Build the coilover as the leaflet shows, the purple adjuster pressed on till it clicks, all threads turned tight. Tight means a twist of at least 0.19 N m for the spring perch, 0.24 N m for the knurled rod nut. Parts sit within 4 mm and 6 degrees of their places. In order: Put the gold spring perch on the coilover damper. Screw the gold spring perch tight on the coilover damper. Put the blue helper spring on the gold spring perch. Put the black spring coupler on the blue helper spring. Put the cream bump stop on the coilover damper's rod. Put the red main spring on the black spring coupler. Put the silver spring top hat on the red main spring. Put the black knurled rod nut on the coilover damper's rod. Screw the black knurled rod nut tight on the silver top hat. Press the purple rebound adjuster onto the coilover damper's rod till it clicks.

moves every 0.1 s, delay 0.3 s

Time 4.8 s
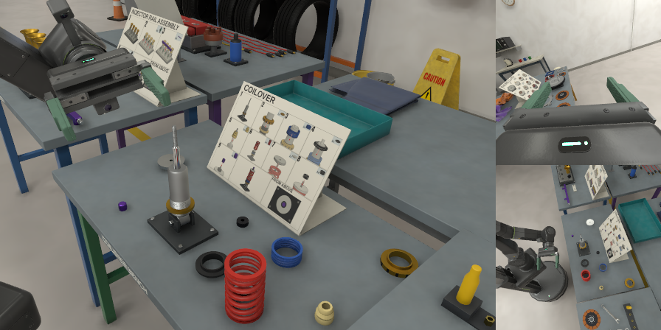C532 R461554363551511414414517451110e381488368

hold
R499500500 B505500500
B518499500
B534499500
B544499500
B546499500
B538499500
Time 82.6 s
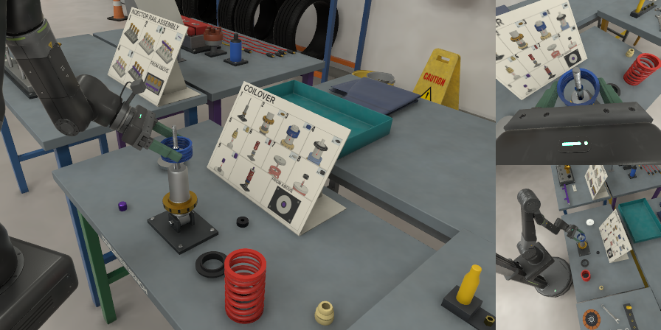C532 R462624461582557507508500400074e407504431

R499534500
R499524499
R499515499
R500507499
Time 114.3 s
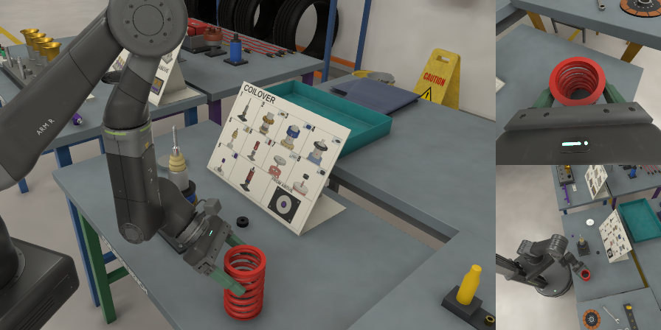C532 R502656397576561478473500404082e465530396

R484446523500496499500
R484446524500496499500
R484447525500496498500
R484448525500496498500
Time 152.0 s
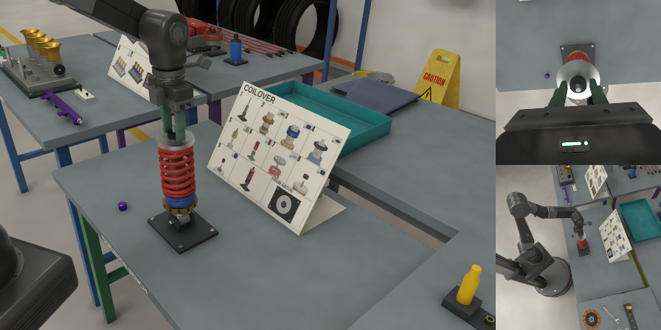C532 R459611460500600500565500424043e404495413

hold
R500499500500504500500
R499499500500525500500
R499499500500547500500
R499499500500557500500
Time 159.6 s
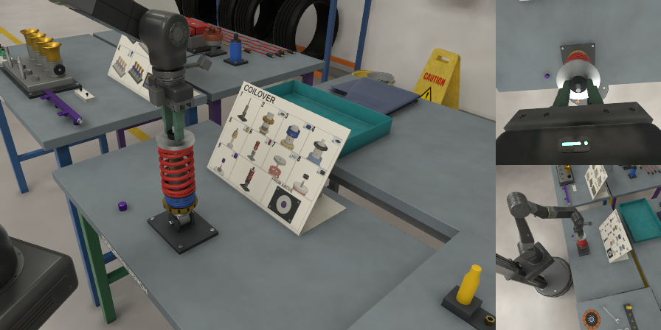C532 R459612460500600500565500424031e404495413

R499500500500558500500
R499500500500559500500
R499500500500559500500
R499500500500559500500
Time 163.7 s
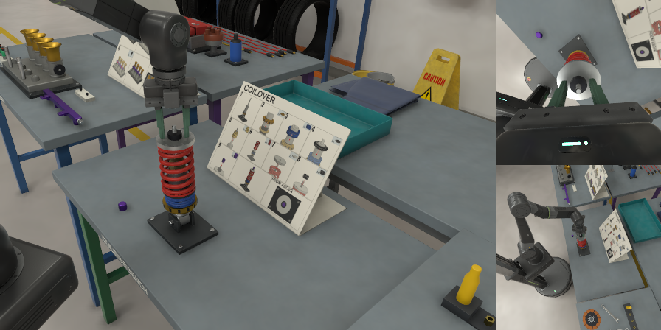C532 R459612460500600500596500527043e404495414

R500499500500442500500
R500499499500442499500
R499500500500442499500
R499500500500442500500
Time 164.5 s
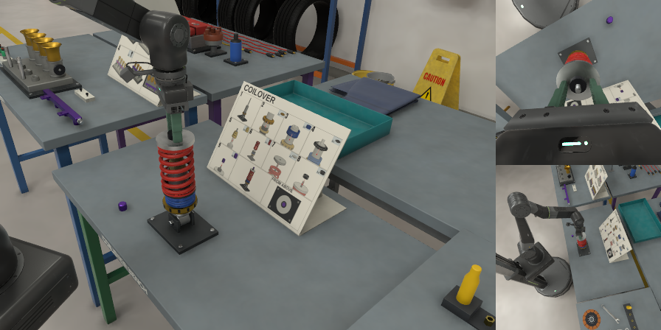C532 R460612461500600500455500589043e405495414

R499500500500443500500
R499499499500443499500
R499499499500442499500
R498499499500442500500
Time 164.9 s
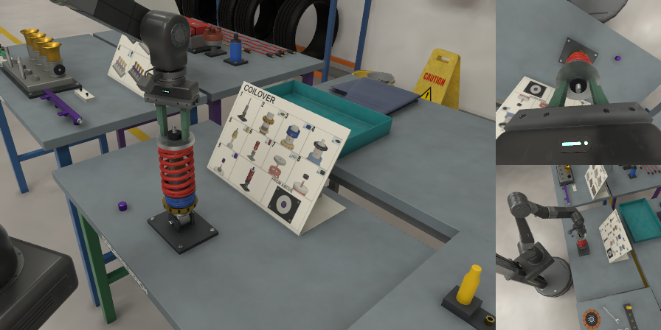C532 R460612461500600500402500522043e405495414

R499500499500442500500
R499500499500442499500
R499499499500443499500
R499499499500443500500
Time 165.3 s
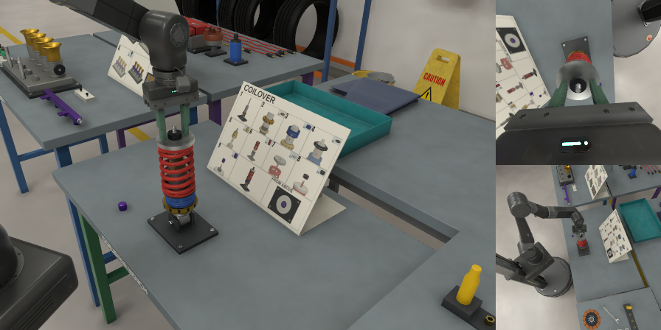C532 R459612461500600500421500439043e404495414

R499499499500446500500
R499499499500467500500
R499499499500489500500
hold
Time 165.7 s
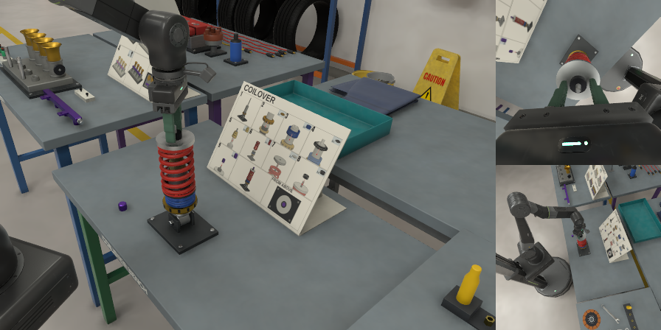C532 R459612460500600500496500400043e404495414

hold
R500500500500500500472
hold
hold
R499499499
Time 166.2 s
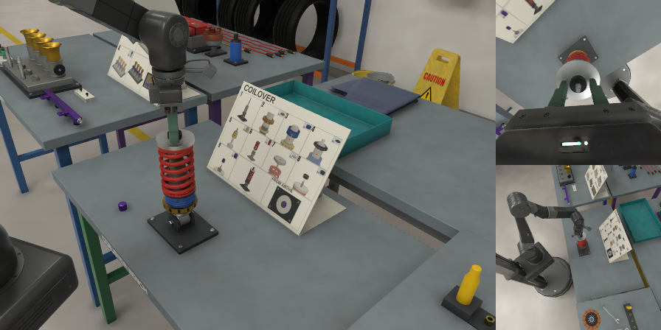C532 R459612460500600500516500401043e404495413

R499499499500504500500
R499499500500524500500
R499499500500546500500
R499499500500555500500
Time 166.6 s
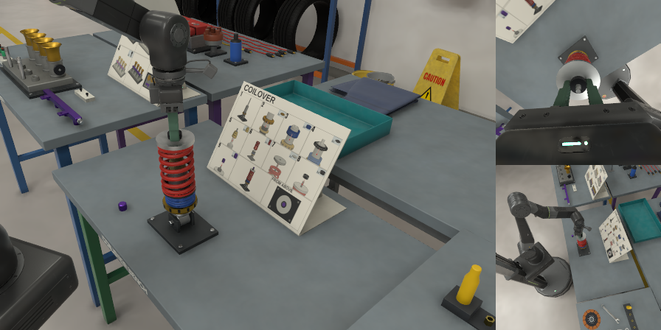C532 R459612460500600500516500401030e404495414

R499499500500557500500
R499499500500557500500
R499499500500557500500
R499499500500557500500
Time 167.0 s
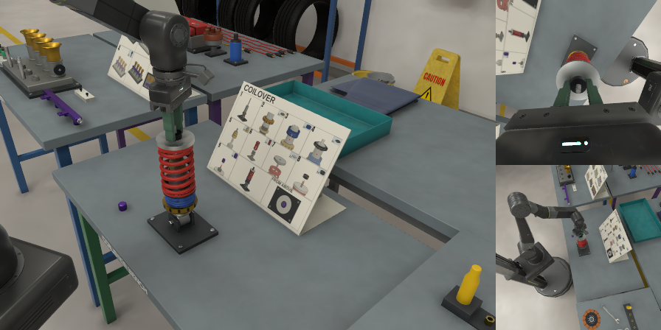C532 R459612460500600500460500409030e404495414

R499499500500557500500
R499499500500557500500
R500499500500556500500
R500499500500551500500
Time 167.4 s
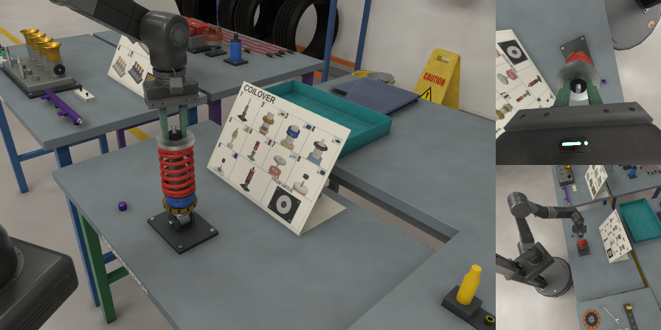C532 R459612461500600500408500462030e404495414

R499499500500544500500
R499499500500536500500
R499499500500529500500
R499499499500517500500
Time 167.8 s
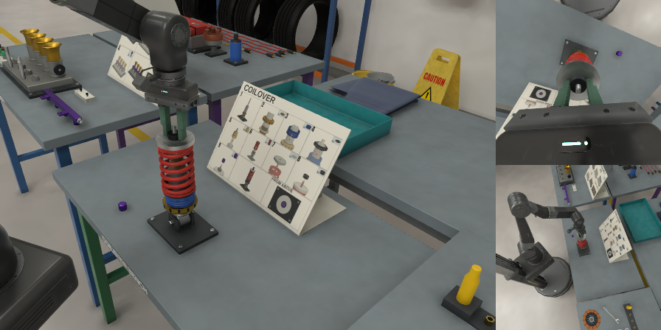C532 R460612461500600500414500551030e405495414

hold
hold
R499499500500502500526
hold
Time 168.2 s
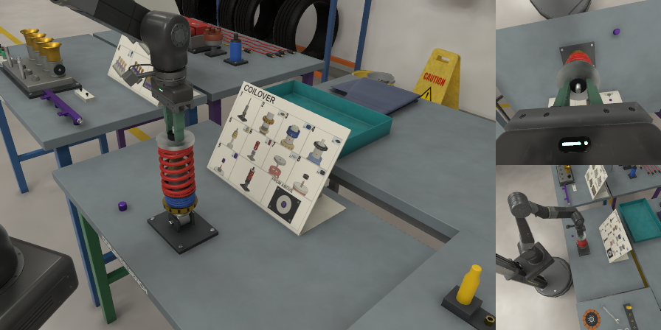C532 R460612461500600500442500581030e405495414

hold
hold
R499499499
hold
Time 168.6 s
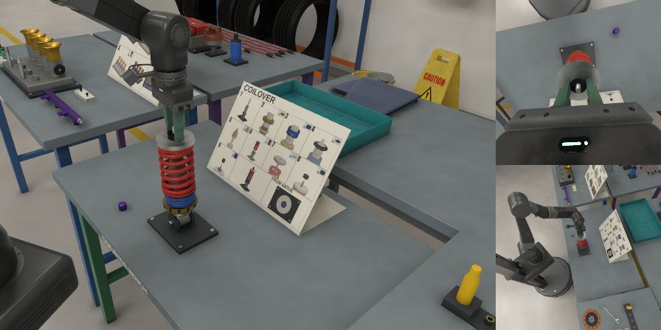C532 R460612461500600500443500582030e405495414

hold
hold
R499492499500478500500
R499485499501455500500
R499482499501448500500
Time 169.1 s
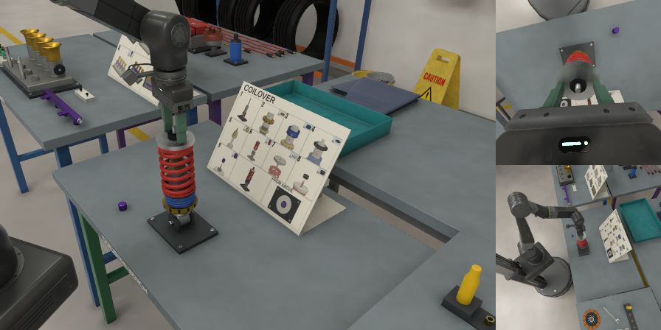C532 R460612461500600500443500582056e405495414

R499483500500449499500
R498485500499450499500
R496486500498453499500
R492488500496457498500
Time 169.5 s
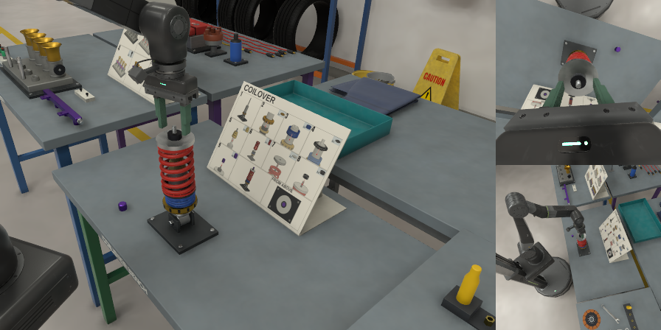C532 R460607460500600501409500542056e403494411

R489491501495460497500
R484495502493465496500
R480500503492469493500
R477511504493472490500
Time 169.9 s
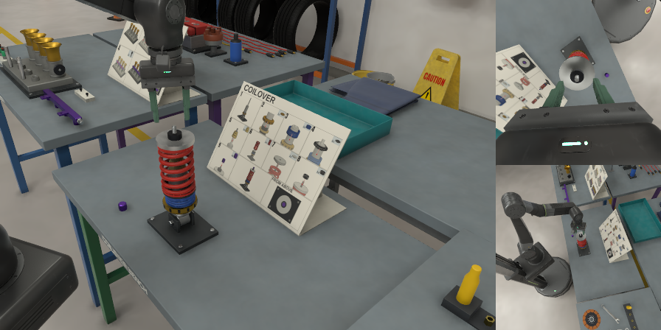C532 R458601461502600498404501472056e400493409

R476522505494473489500
R476531506496473487500
R477536507497473486500
R477538508499473486500
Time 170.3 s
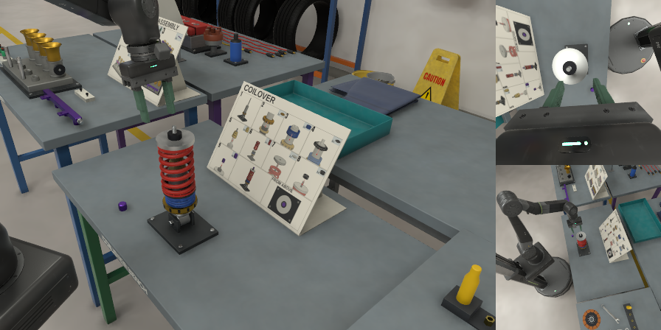C532 R451601462513599491426503433056e394492409

R479538508500474487500
R481534507500477489500
R483530506500481490500
R485527505501483491500
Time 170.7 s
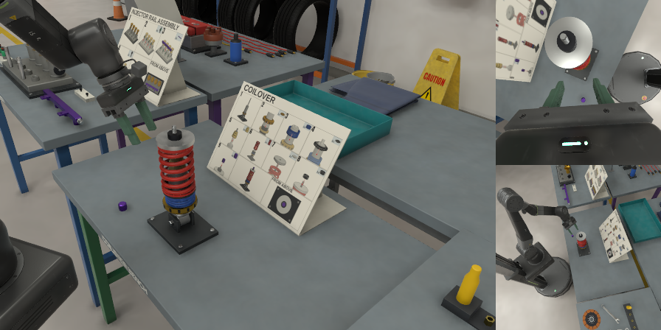C532 R440617466539592496466510407056e389493416

R485527505501483492500
R485528505501483492500
R485528506501482491500
R483533508501479489500
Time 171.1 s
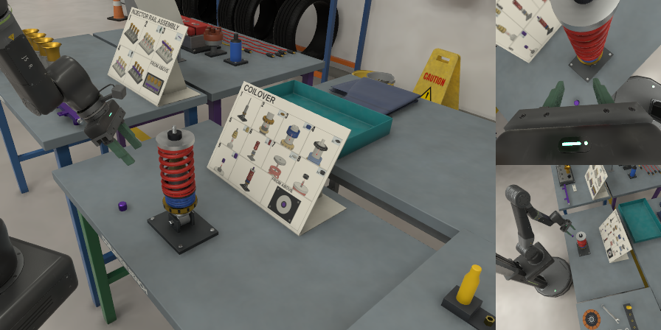C532 R432631469553585509498512401056e390499428

R479541510501476488500
R475546511502474487500
R473547511502473487500
R477540509502477489500
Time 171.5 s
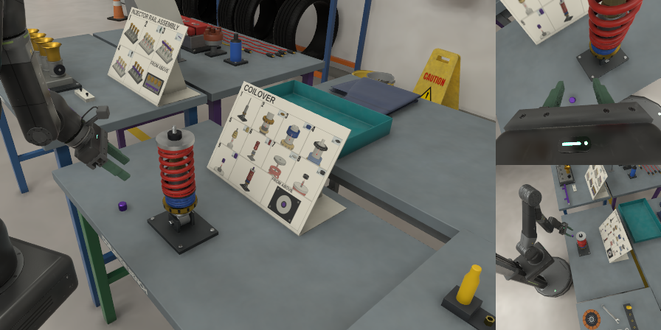C532 R426642471559578523524510403056e396510445

R483530507502483492500
R491517503502490495500
R497506501
hold
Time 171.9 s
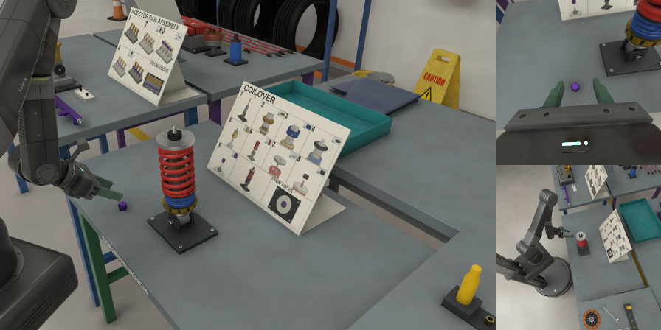C532 R414662476559566547560502420056e398540471

hold
hold
hold
R501500499
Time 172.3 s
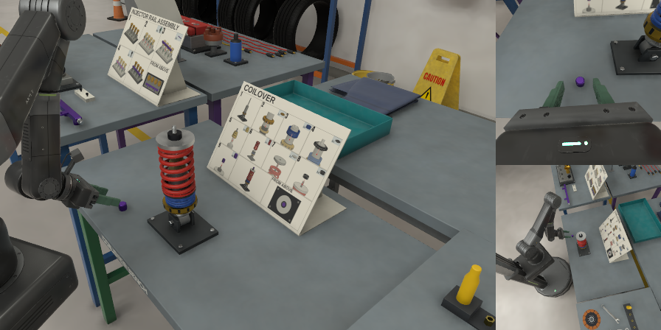C532 R411668477557561555570500428056e398549476

R502500500
R502499500
hold
hold
hold
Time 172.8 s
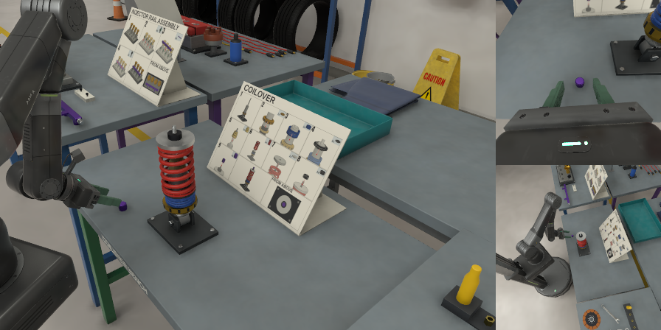C532 R411668477557561555570500428056e399549476

R507511506500500500492
R514521511
R514522511
R509517507
R504509503
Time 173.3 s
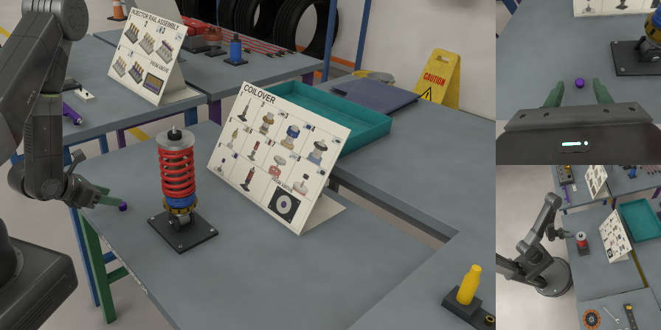C532 R413670479557561555570500428056e401551477

hold
hold
hold
hold
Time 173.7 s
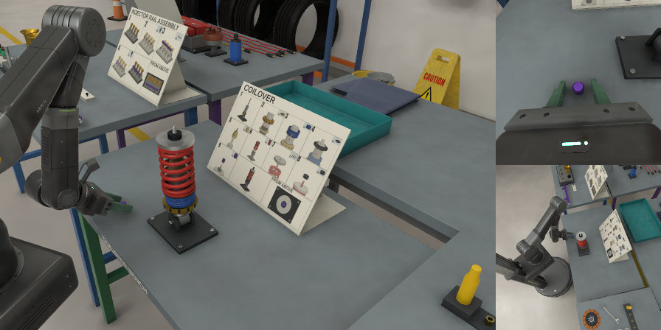C532 R417678482557561555570500428048e407558478

hold
hold
hold
R499499499
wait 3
R500500499500500500460
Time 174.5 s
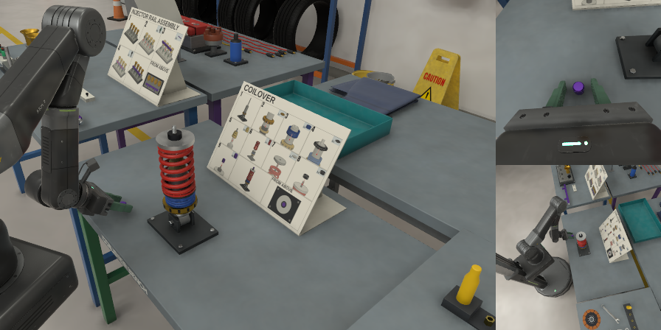C532 R417678482557561555570500428048e407558478

R500500499500500500460
R500500500500500500460
hold
R500499499500500500460
R500499499500500500475
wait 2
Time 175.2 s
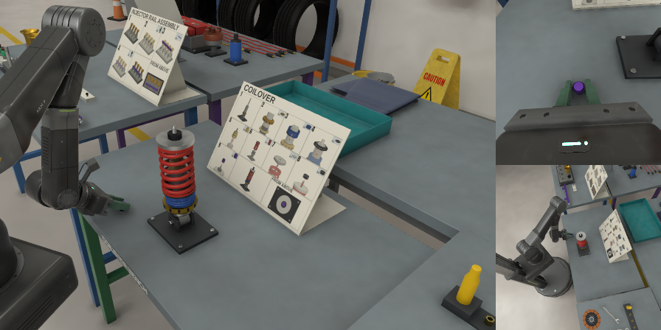C532 R417678482557561555570500428025e407558478

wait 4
R502475498500501500500
R507452496500502500500
R515443492500504500500
R522444490501507500500
R526444489501508500500
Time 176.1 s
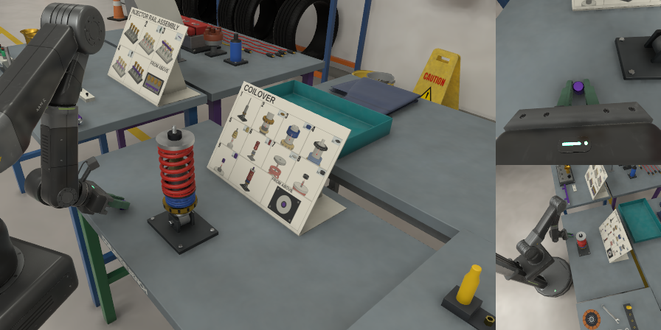C532 R417674482557561554569500428021e406553476

R527444488500508500500
R527445487500508500500
R526445487500508500500
R526444488500508500500
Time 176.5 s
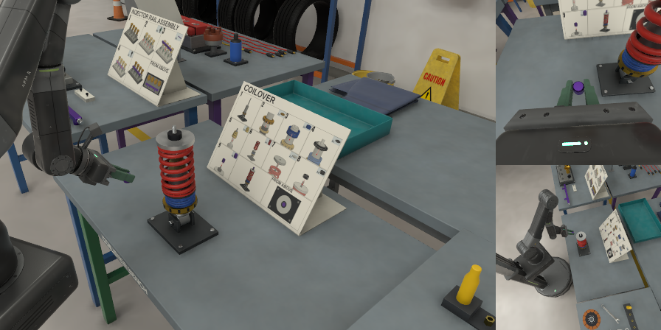C532 R426649479561561550563500422021e408524456

R526444488500508499500
R526444488500508499500
R525447488500508500500
R520456490500506500500
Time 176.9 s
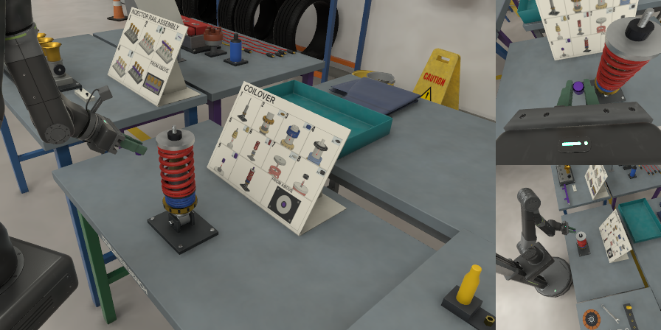C532 R438625473566562542553501415021e402500427

R514469494500504499500
R508484497500503499500
hold
hold
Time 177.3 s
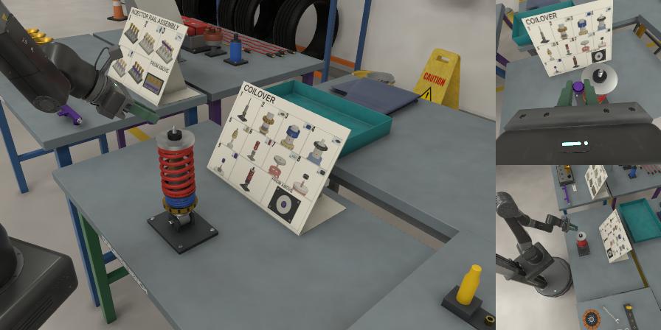C532 R448602468570562535544501410021e391490402

hold
hold
R514501492
R527502485
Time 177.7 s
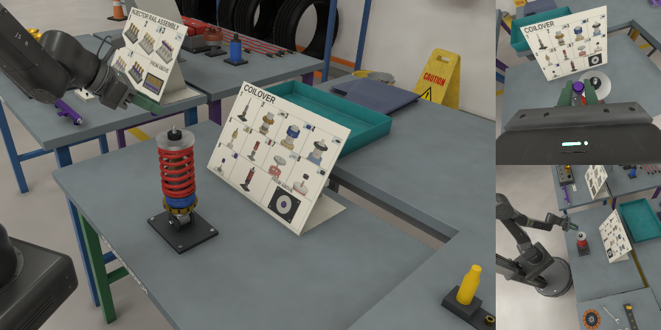C532 R451598467572561533542500409021e389489399

R527506485
R518510489
R509510494
R502509498
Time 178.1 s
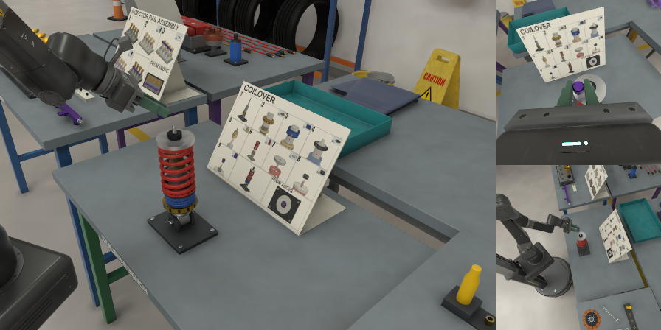C532 R455599465572561533542500409021e392489398

R499507500
R499507500
R500507500
R500505500
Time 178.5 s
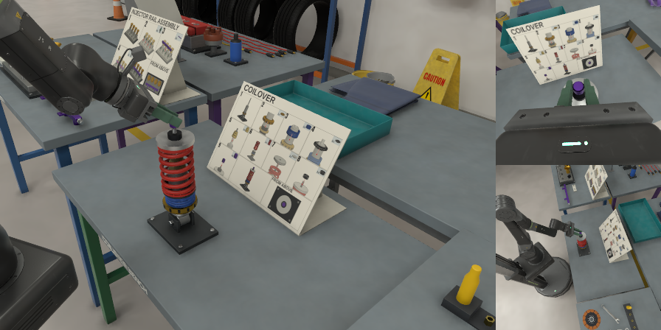C532 R462603461572561533542500409021e397490399

hold
hold
R500501500
R500498500
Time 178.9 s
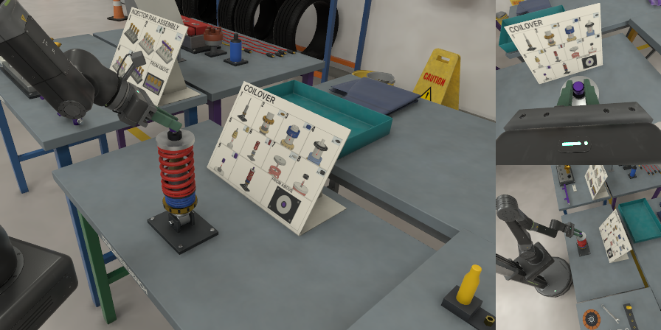C532 R461605461572561533542500409021e399491401

hold
hold
R500498500500500500539
hold
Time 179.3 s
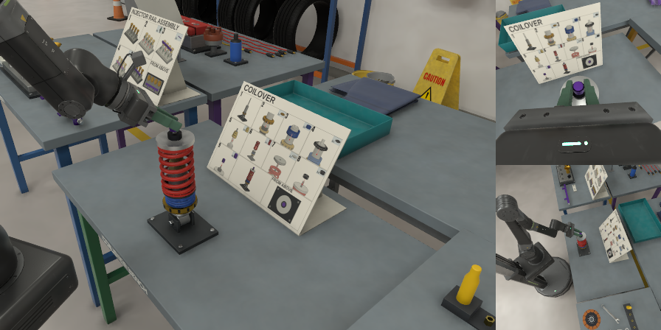C532 R461605461572561533542500409021e398491401

hold
hold
hold
hold
R497498499
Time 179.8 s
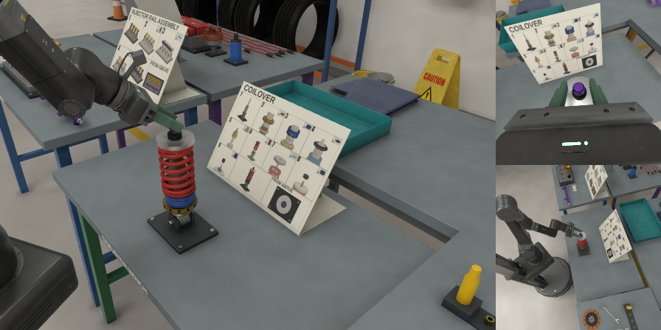C532 R462605461572561533542500409042e398490401

R486489494
R475481488
R468478485
R467479485
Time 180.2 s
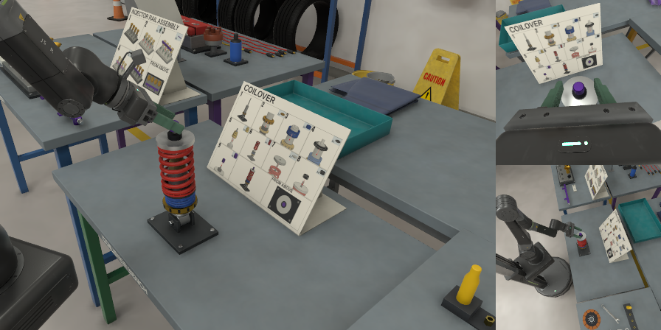C532 R461604461572561533542500409060e398490401

R467481485
R468484485
R474488487
R482492491
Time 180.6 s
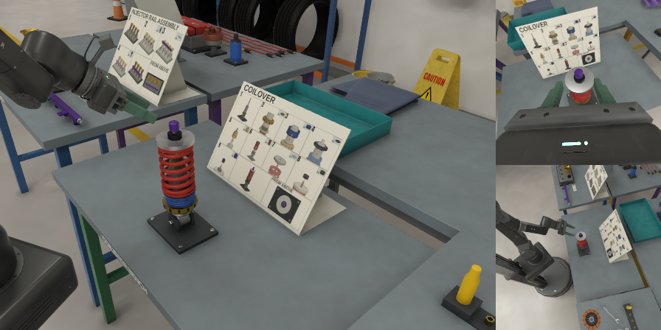C532 R447594455572561533542500409060e384487387

R491496495
R498499499
hold
hold
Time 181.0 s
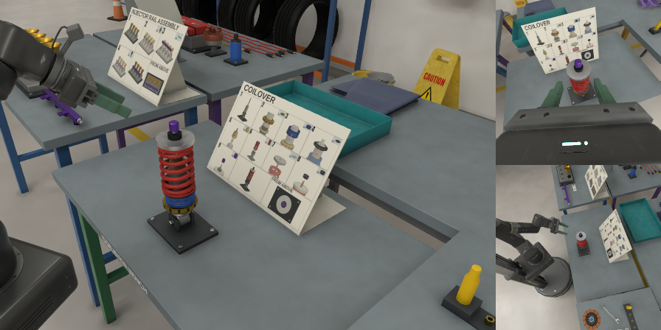C532 R436590450572561533542500409060e377487373

hold
hold
hold
R500500501
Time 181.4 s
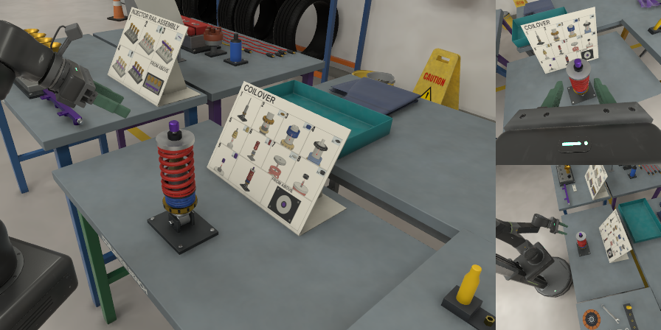C532 R436590450572561533542500409060e377487372

hold
hold
hold
hold
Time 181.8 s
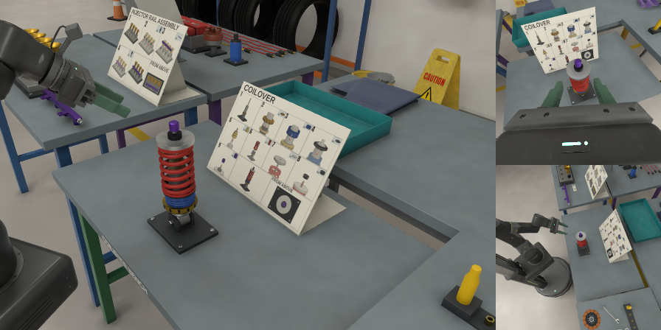C532 R436590450572561533542500409060e377487372

hold
hold
hold
hold
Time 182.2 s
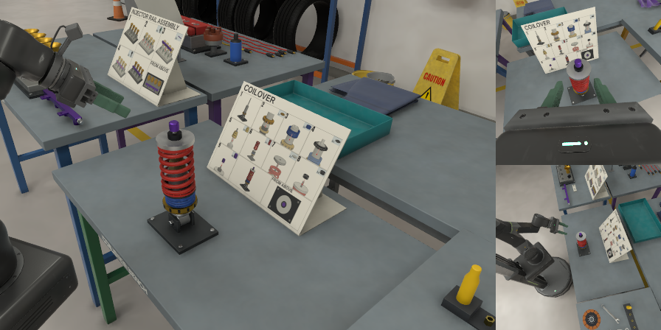C532 R436590450572561533542500409060e377487372

done
